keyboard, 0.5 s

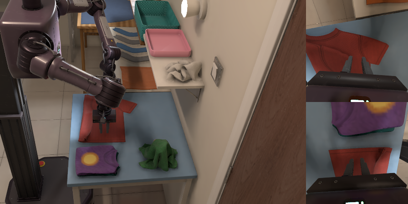R -139 1146 1155, 0 100 0, -99 0 -14, 20. L -124 1142 1419, 13 99 2, 98 -13 -12, 28. Base. Camera 1203, 6 63 77, 100 -9 0

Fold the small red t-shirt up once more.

R> d62 f10 w1 z5 L> d78 f12 s6 i1 e11 j3 z5
